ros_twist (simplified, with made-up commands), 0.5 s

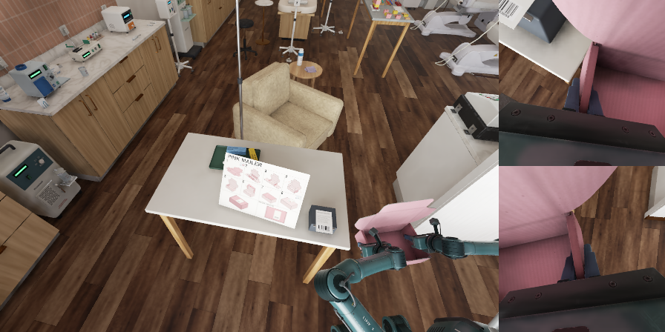R 470 -138 920, 55 -1 -84, -2 -100 0, 9. L 472 93 920, 55 -1 -83, -3 -100 -1, 9. Base. Camera 176 655 1929, 64 -10 -76, -17 -99 0

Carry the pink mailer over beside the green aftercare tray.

right_twist: {linear: {x: 0.000, y: 0.000, z: 0.000}, angular: {x: 0.00, y: 0.00, z: 0.00}}
right_gripper: {position: 0.007}
left_twist: {linear: {x: 0.000, y: 0.000, z: 0.000}, angular: {x: 0.00, y: 0.00, z: 0.00}}
left_gripper: {position: 0.007}
cmd_vel: {linear: {x: -0.053, y: 0.133}, angular: {z: -0.180}}
